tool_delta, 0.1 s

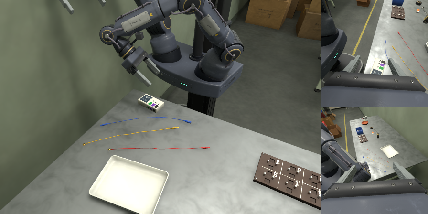R -243 264 824, 57 57 -60, -71 -1 -70, 110. L -29 529 799, 70 67 -27, -36 0 -93, 84. Camera 657, 0 65 76, 100 -1 0

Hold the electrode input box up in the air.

R500500500 L469507498486501512500
